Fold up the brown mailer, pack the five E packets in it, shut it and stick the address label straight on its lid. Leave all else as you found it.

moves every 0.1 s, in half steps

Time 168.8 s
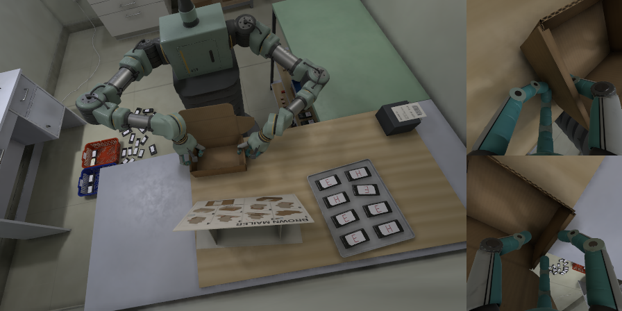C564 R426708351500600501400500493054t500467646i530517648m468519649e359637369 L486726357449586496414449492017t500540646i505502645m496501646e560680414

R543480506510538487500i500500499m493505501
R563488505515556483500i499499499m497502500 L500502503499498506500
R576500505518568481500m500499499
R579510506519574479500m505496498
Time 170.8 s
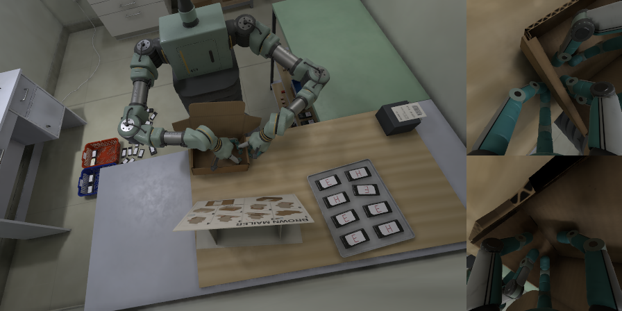C564 R472723355541591511448513584047t500471645i527516646m472518647e379668364 L486725357448585495415448492014t500536644i504500646m495500646e560681416

Rt500495501 Lt500475491i465518464m537519463
Rt500494502i503501501m499498500
Rt500493502m499497499
Rt500492503m499497500
Rm498497500
Rt500491503i503502501
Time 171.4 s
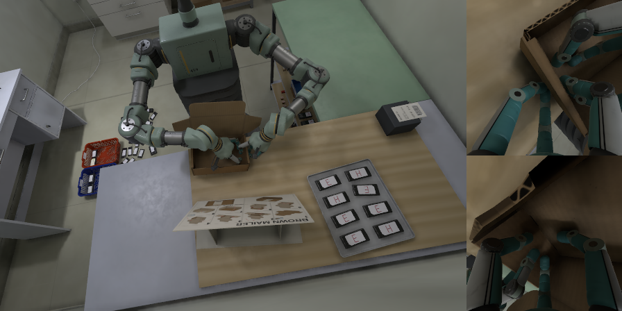C564 R473723355541591511448514584046t500471645i528516646m473517646e380667364 L486725357448585495415448492014t500536644i504500646m495499647e560681416

Rt500490503
Rt500489503i504502501
Rt500488504i504502502m497498501
R505502506500496500500 Lt500480493i468516470m533517469
R495496507501496504500t500487504m497498501 Lt500483495i471515475m531516474
R478490505499496511500t500486503i505503501 L494504502500502500500t500485496i473514478m528514477
R459486500498496520500 L494504502500502497500t500487497i475513480m527513479
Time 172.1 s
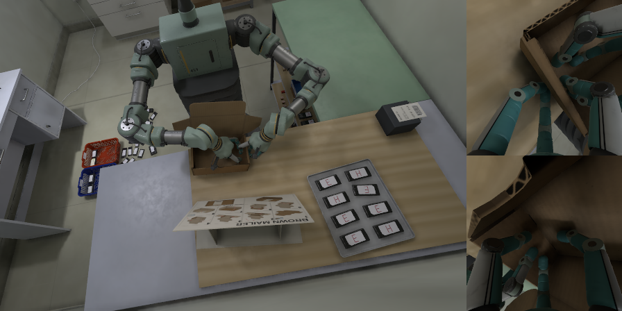C564 R472723356539592511447512584051t500466648i529516647m470515647e380666364 L486725357448585495415447492014t500536645i504500646m495500647e560681416

R441486496494498525500m501501499 L493504503501500492500t500488497i476512481m526512480
R429490495492498532500t500503499i499500499m501502499 L493502503503500485500i477510483m525511482
R425496496489498534500t500508498i497499499m501502500 L493500503502500478500t500487497
R425502493488498536500t500509498 L491500502503500469500t500487497i478509484m524510483
